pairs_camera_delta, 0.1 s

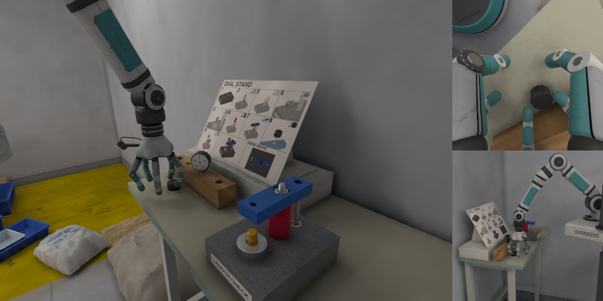R -201 96 694, 2 95 32, 85 -19 49, 87, tips 0 -51 146, 49 -16 146, 30 42 147, -30 42 146, -49 -16 146. Camera 342, -2 -95 -32

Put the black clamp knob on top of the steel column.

position x=+2 y=+15 z=+6 rotation rx=+0.3 ry=+0.0 rz=+0.0 grip=-2 thumb thumb_x=+0 thumb_y=+0 thumb_z=+0 index index_x=+0 index_y=+1 index_z=+0 middle middle_x=-1 middle_y=-2 middle_z=+0 ring ring_x=+1 ring_y=-2 ring_z=+0 little little_x=+1 little_y=+1 little_z=+0
